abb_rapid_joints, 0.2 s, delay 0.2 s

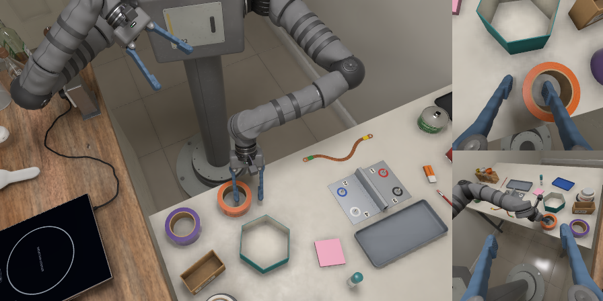R joints 86 41 -31 143 -123 114 16, 348 -67 413, 47 61 -64, 75 -66 -7, 124. L joints 80 34 -95 110 -157 90 51, 581 96 42, 49 -4 -87, -8 -100 0, 60. Camera 1026 42 1115, -50 0 -87, 12 99 -7
T_ROB_R: MoveAbsJ [86.3,40.7,-31.2,143.2,-122.6,114.4,16.5], vmax, fine, tool0;
T_ROB_R: g_MoveTo 124.0;
T_ROB_L: MoveAbsJ [79.6,33.9,-94.7,110.0,-157.3,90.0,51.4], vmax, fine, tool0;
T_ROB_L: g_MoveTo 59.7;

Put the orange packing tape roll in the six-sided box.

T_ROB_L: g_MoveTo 0.0;
